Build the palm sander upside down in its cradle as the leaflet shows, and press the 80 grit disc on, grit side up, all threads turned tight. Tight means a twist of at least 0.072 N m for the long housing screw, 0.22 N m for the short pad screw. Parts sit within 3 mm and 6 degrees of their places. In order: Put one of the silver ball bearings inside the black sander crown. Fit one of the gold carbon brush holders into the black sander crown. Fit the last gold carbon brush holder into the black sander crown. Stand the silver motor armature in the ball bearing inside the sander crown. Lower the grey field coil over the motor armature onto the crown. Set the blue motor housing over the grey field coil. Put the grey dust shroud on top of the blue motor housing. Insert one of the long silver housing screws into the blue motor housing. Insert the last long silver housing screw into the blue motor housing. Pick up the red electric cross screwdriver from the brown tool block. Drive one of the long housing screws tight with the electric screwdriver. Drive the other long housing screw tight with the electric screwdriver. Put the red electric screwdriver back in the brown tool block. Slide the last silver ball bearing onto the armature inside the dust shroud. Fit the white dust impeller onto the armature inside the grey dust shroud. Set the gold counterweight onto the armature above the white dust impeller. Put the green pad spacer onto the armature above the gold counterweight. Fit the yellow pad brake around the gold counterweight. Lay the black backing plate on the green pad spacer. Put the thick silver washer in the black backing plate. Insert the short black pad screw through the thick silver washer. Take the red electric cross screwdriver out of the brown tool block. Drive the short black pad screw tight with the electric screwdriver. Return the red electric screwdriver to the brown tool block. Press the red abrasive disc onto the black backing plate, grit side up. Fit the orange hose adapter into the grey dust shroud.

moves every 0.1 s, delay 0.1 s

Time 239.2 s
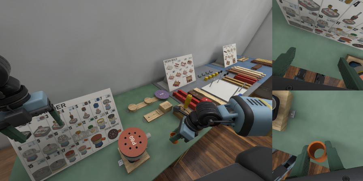C537 R543620313467594505561517577030e630547284 L422574292500600500579500561085e370519234 E484536

R493488501481533491500
R493488500479533493500e482489522
R492488499479533496500e486490516
R490487499479533498500e490494511
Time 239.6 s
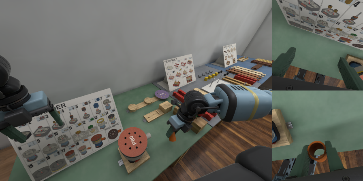C537 R539614313477597490592526531030e623543293 L422573292500600500579500561085e371519234 E484536

R488487500479532501500e495498506
R487486500479532504500e499499501
R486485501480532507500
R485484502481533509500
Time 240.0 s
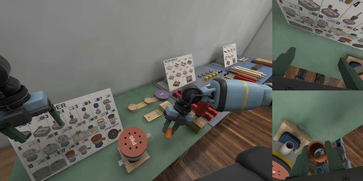C537 R534608313463589474592531476030e622543294 L422574292500600500579500561085e370519234 E484536

R485484503482533511500
R483483504484532513500
R482483505487530514500
R483485505490525513500
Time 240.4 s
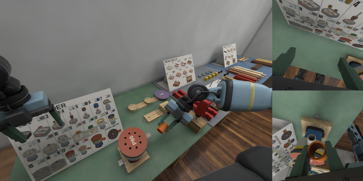C537 R526601315436574478562533429030e627546289 L422574292500600500579500561085e370519234 E484536

R486495505494516509500
R489505504497508505500
R494506502
R498502501500501501500
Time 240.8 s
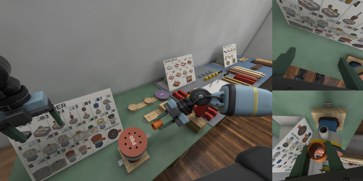C537 R522601317426566485546533418030e627547288 L422574292500600500579500561085e370519234 E484536

hold
hold
R501511500
R501522501
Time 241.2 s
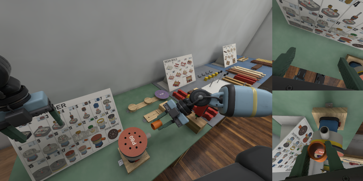C537 R522602317426566486546534418030e627548288 L422574292500600500579500561085e370519234 E484536

R501530502e494505507
R500532502500499499500
R497524500
R494515497
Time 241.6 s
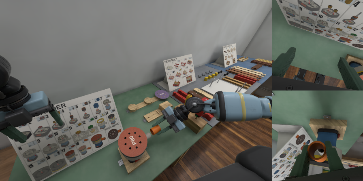C537 R521615317427566484547533418030e625550291 L422574292500600500579500561085e370519234 E484536

R493507496
R493502495
R492500495
R492500495
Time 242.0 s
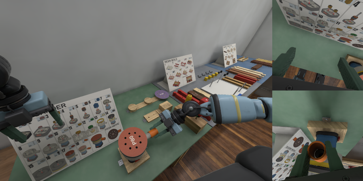C537 R518617315427566485547533418030e623551293 L422574292500600500579500561085e370519234 E484536

R491500495
R490500494
R490500494
R490499495
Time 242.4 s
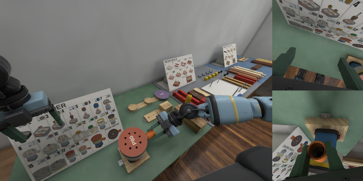C537 R514617313427566485547533418030e621551296 L422574292500600500579500561085e370519234 E484536

R492500496
R494500497
hold
hold
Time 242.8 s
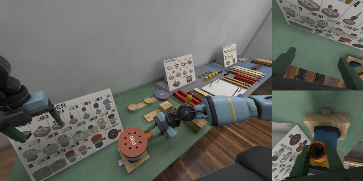C537 R511617311427566485547533418030e619550297 L422574292500600500579500561085e370519234 E484536

hold
R500500500500500500516
R501498500
R505492501
R510486502
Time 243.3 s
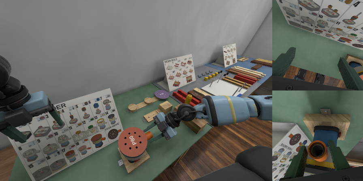C537 R512616311427566485547533418046e620550296 L422574292500600500579500561085e370519234 E484536

R513483502
R514482502
R513481503
R513481503
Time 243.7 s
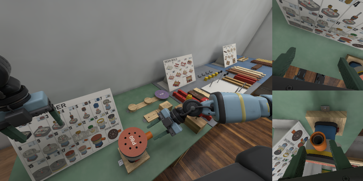C537 R517608313427566485547533418046e625548291 L422574292500600500579500561085e370519234 E484536

R514481503
R514482502
R512483502
R510485502
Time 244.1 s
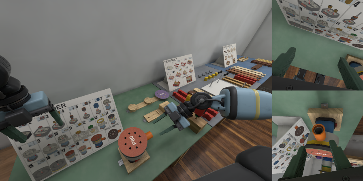C537 R523600314427566485547533418046e630547285 L422574292500600500579500561085e370519234 E484536

R506492501
hold
hold
hold
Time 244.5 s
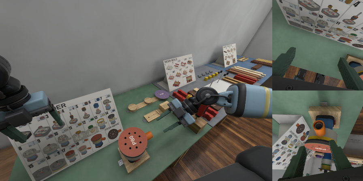C537 R525597314427566485547533418046e631546284 L422574292500600500579500561085e370519234 E484536

hold
hold
hold
hold
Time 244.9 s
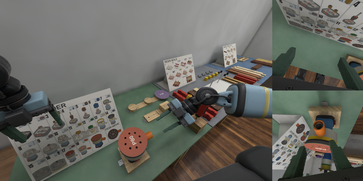C537 R525597314427566485547533418046e631546284 L422574292500600500579500561085e370519234 E484536

hold
hold
hold
hold
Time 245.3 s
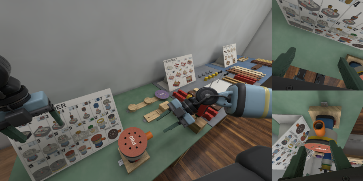C537 R525597314427566485547533418046e631546284 L422574292500600500579500561085e370519234 E484536

done
